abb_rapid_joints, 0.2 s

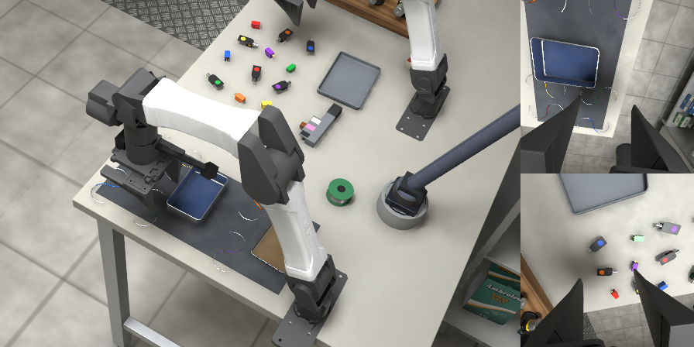R joints 0 26 73 82 89 1, 398 -296 117, -2 2 -100, 2 100 2, 75. L joints 1 26 75 80 90 0, 397 297 110, -3 0 -100, 2 100 0, 75. Camera -4 918 1231, 20 -55 -81, -87 -48 12
T_ROB_R: MoveAbsJ [-0.1,26.2,73.4,81.7,88.7,1.0], vmax, fine, tool0;
T_ROB_R: g_MoveTo 75.0;
T_ROB_L: MoveAbsJ [0.7,26.0,75.3,80.3,90.2,-0.3], vmax, fine, tool0;
T_ROB_L: g_MoveTo 75.0;

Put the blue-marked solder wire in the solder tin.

T_ROB_L: g_MoveTo 68.5;
